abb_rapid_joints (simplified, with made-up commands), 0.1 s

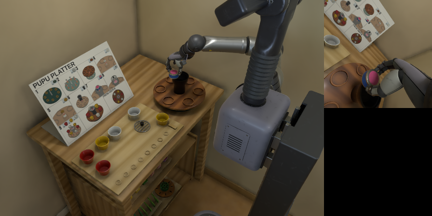R joints 65 80 114 114 62 62 -138, 499 -285 186, 0 0 -100, 100 -5 0, 39, tips 13 12 104, 20 65 105, 5 63 105, -8 36 47. Torso joints 809. Base. Camera -109 624 975, 44 -59 -68, -80 -60 0
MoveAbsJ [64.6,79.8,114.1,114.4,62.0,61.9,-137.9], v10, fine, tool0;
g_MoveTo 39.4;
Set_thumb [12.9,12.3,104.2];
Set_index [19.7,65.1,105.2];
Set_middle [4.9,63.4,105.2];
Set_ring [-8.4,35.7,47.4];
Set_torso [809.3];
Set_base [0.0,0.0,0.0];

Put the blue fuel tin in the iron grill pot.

MoveAbsJ [63.6,85.5,112.4,111.6,67.9,54.5,-147.7], v300, fine, tool0;
g_MoveTo 24.4;
Set_thumb [13.4,23.5,102.6];
Set_index [19.0,58.6,104.4];
Set_middle [4.9,57.0,103.3];
Set_ring [-8.3,35.7,47.3];
Set_base [-0.1,0.0,0.0];
